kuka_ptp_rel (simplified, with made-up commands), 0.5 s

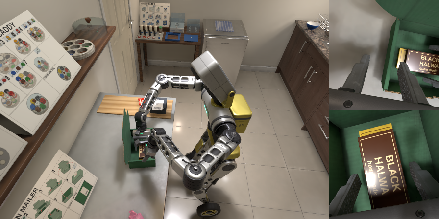R joints 88 20 -108 80 111 -46 -40, 491 26 42, 1 50 -87, 100 -1 0, 75. L joints 106 45 -106 115 76 -73 71, 475 162 156, 39 -1 -92, -3 -100 0, 44. Torso joints 439. Base. Camera 416 799 1156, -6 -70 -71, -100 9 0

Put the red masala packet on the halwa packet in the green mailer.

R: PTP_REL {A1 11.09, A2 10.09, A3 1.77, A4 7.93, A5 3.84, A6 -12.10, A7 -1.33}
L: PTP_REL {A1 0.01, A2 -0.04, A3 0.01, A4 -0.06, A5 0.04, A6 -0.01, A7 -0.03}
